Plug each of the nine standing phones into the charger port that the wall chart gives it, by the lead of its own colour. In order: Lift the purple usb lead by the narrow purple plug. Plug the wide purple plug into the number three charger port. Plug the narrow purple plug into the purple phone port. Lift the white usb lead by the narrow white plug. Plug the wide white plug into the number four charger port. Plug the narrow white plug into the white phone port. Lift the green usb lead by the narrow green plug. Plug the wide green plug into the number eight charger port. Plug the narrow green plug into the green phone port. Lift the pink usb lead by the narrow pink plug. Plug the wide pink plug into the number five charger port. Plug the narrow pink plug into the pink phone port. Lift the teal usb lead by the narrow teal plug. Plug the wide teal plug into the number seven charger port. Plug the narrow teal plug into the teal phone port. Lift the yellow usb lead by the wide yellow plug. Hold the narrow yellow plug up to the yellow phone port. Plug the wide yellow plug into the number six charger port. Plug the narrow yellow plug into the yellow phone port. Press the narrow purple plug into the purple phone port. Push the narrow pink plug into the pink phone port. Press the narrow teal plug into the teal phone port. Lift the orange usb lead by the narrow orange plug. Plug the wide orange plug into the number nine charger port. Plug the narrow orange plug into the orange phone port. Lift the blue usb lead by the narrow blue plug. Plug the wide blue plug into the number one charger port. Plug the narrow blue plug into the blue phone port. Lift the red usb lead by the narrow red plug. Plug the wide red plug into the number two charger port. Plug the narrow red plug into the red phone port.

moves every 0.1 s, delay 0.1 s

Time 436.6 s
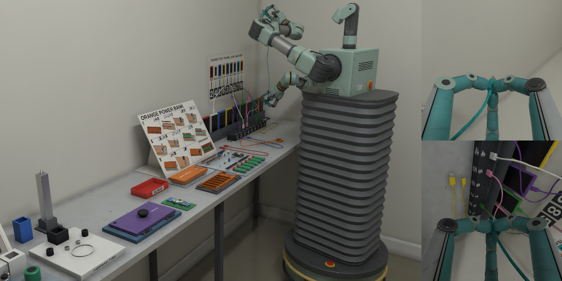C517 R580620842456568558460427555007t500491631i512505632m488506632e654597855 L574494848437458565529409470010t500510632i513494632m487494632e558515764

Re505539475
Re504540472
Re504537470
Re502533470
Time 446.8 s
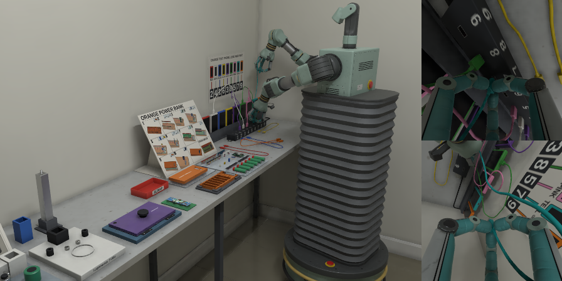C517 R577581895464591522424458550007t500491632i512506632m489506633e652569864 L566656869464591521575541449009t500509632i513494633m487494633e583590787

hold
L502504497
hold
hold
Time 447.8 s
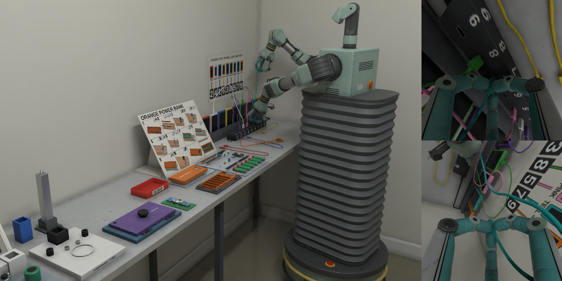C517 R577581894464591522424458550007t500491632i512506632m489506633e652569864 L566656869464591522575542449009t500509632i513494633m487494633e583591787

hold
hold
hold
hold
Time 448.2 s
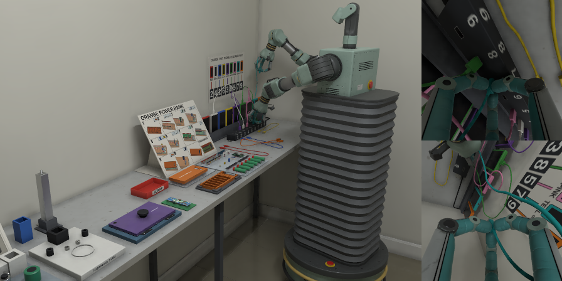C517 R577581895464591522424458550007t500491632i512506632m489506633e652569864 L566657869464591522575542450009t500509632i513494633m487494633e583591787

hold
L503505497
L502502497
L502499497
L501497497
L501496497
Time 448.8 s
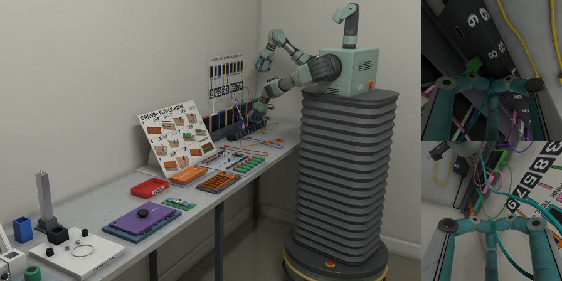C517 R576581895464591522424458550007t500491632i512506632m489506633e652569864 L566657869465591521576541449009t500509632i513494634m487494634e583591786

hold
hold
hold
Lt500485487i475513478m525512478
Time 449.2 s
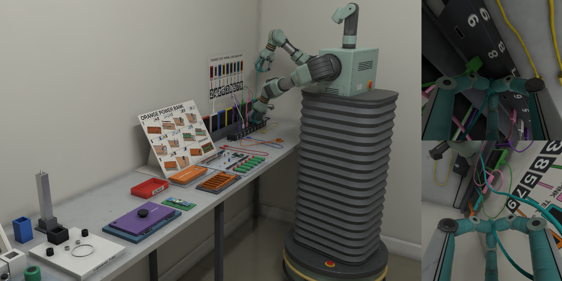C517 R577581895464591522424458550007t500491632i512506632m489506633e652569864 L566657869465591521576541449009t500509633i513494634m487494634e583591786

Lt500494493i485507488m515507488
Lt500504499i497500497m503500497
Lt500508500i502497499m498497499
Lt500509501i502496499m498495499
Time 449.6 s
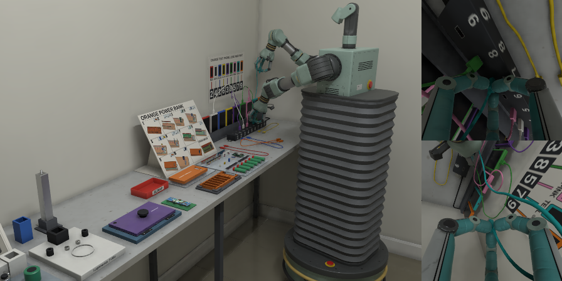C517 R577581895464591522424458550007t500491632i512506632m489506633e652569864 L566657869465591521576541449012t500512631i514494633m486494633e583591786

Li502496499
Lt500502500i501497499m499497499
Lm500498499
L501496498t500504500i506495499m496497499
L501492497m497499500
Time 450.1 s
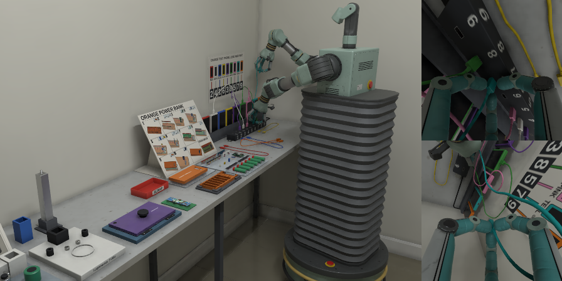C517 R577581895464591522424458550007t500491632i512506632m489506633e652569864 L566657869465591521576541449020t500518632i515491632m484490632e583590786

L508485494i507495500
L518478487i505497501e485498493
R501502499 L526472476t500501500i504498501m498500500
R503508502 L527467464501500502500i501501501
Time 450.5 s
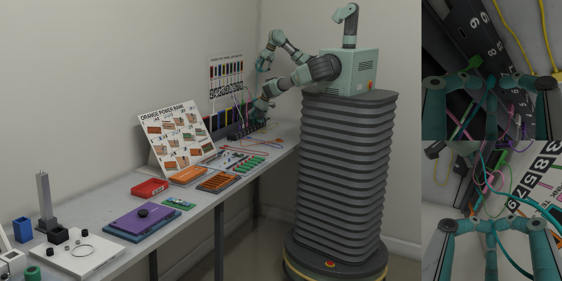C517 R577581895464591522424458550007t500491632i512506632m489506633e652569864 L570652867465591521576541449030t500522632i521486632m481489632e577590784

R506522507e502518498 L519466452502500503500i499502501
R509538514500501500500e506529497 L506468441504500505500i498502500
R510549518 L492471433504500507500i498502500
R511553520500501499500 L483474430505500508500
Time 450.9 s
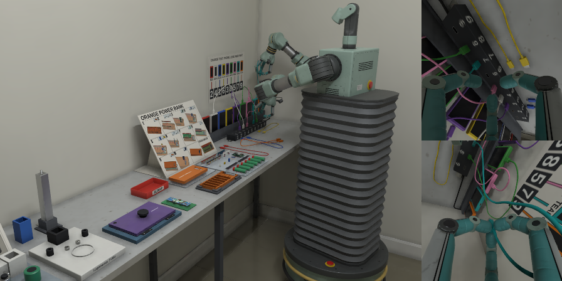C517 R579591899464591522424458550007t500491632i512506632m489506633e654578864 L575640850461589525574546450031t500523633i521488632m480489632e563592772

R510549518 L478476430505499508500
R508543516 L476477430505499508500
R506536512500501500500 L474478430505499508500
R503529509 L473479430505500508500
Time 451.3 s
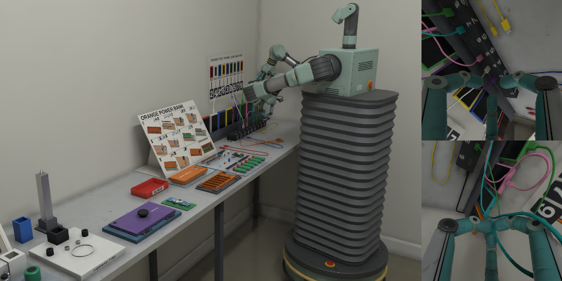C517 R581608906465591522424459551007t500491632i512506632m489506633e658586863 L567632827453583531569556454030t500523633i520489632m480489632e547588754

R500523507 L474480435505500508500
R496520506 L477483443505499507500
R490518507 L484487458503499505500
R482517511 L491493476
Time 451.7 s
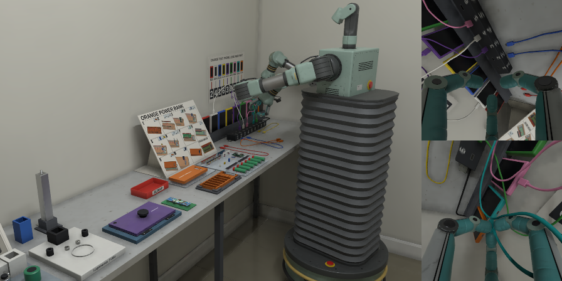C517 R581617909465591522425459552007t500491632i512506632m489506633e658588862 L558625805446576537563565458030t500523633i520489632m480489632e538584736

R479513514 L497496491
R480509513
R486503509
hold
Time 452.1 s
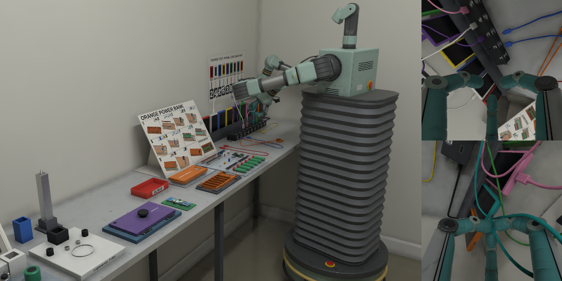C517 R574622913466591521425460552007t500491632i512505632m489506633e649581859 L556624802445575537562566459030t500523633i520489632m480489632e537584734

hold
hold
hold
R502499499
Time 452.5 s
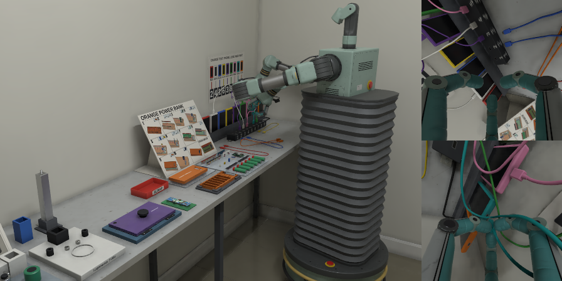C517 R572622914465591522425459551007t500491632i512506632m489506633e649581859 L556624802445575537562566459030t500523633i520489632m480489632e537583734

hold
hold
hold
hold
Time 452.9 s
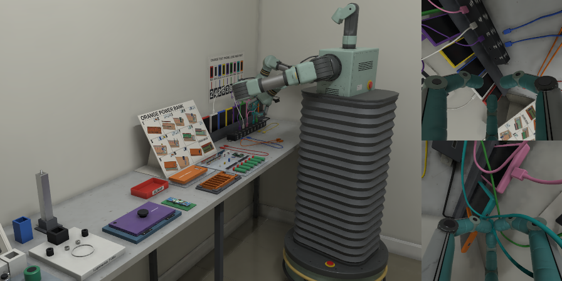C517 R572623914465591522425459551007t500491632i512505632m489506633e649581859 L556624802445575537562566459030t500523633i520489632m480489632e537583734

L502499500
hold
hold
L502498500
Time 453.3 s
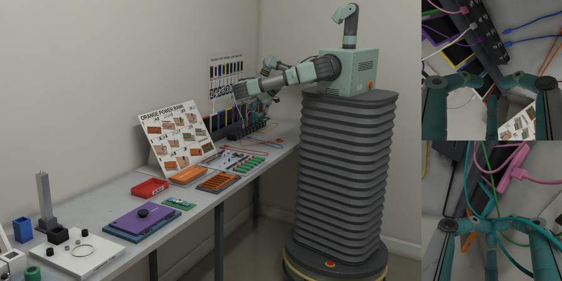C517 R572622914465591522425459552007t500491632i512505632m489506633e649581859 L556625802445575537562566459030t500523633i520489632m480489632e537584734

hold
hold
R502501498
R502503498500499500500
R502505498
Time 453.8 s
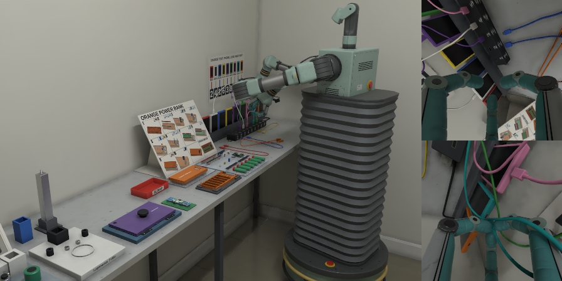C517 R572623914465591522425459551007t500491632i512505632m489506633e649581859 L557624802445575537562566459030t500523633i520489632m480489632e537583735

R502504498
R502504498
R502503498
hold
